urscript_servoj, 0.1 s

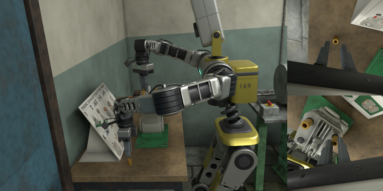R joints 107 29 -85 105 -72 98 -150, 386 -77 264, 0 1 -100, 74 -68 -1, 13. L joints 96 49 -110 103 90 -74 52, 440 229 67, 0 0 -100, -1 -100 0, 25. Torso joints 429. Base. Camera 234 1195 616, 12 -95 -30, -99 -10 -8
servoj([1.8708, 0.5142, -1.4893, 1.8336, -1.2522, 1.7147, -2.6133]) # right
rq_move(225) # right
servoj([1.6701, 0.8618, -1.9257, 1.7931, 1.5731, -1.2898, 0.9106]) # left
rq_move(198) # left
set_torso([0.429])
set_base([0.000, 0.000, 0.0000])

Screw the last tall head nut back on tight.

servoj([1.8808, 0.5149, -1.5011, 1.8338, -1.2466, 1.7057, -2.4591]) # right
rq_move(255) # right
servoj([1.6484, 0.8545, -1.9310, 1.7851, 1.5569, -1.2709, 0.9146]) # left
